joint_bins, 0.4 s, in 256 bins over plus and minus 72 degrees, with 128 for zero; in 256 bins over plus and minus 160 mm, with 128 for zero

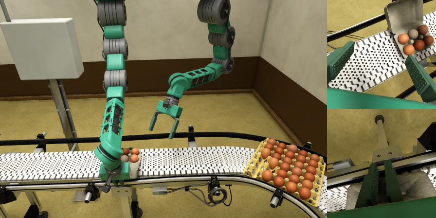R joints -2 15 18 46 37 -112 -141, 464 -215 31, -24 0 -97, -1 -100 0, 14. L joints -46 -36 9 123 13 -69 -151, 285 -33 169, 48 -38 -79, -61 -79 0, 104. Torso joints 249. Base. Camera 1115 -31 775, -86 1 -50, 3 100 -3

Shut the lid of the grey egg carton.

128 119 135 137 133 120 133 34 128 128 128 128 128 128 128 254 128 128 128 128
